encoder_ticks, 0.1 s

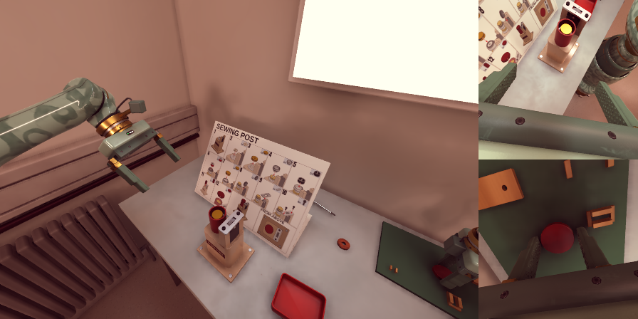R joints 93 86 -108 95 -115 78 -65, 391 -535 28, 0 0 -100, -80 60 0, 51. L joints 95 52 -76 86 160 -107 -36, 505 209 261, -19 -62 -76, -96 29 0, 110. Torso joints 292. Base. Camera 172 3 543, 81 3 -59, 3 -100 0
3107,3022,816,3126,744,2933,1306,51,3134,2638,1188,3026,3864,829,1637,110,292,0,0,2048

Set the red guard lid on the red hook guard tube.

3105,3021,816,3124,745,2929,1307,51,3134,2638,1188,3025,3864,829,1637,110,292,0,0,2048
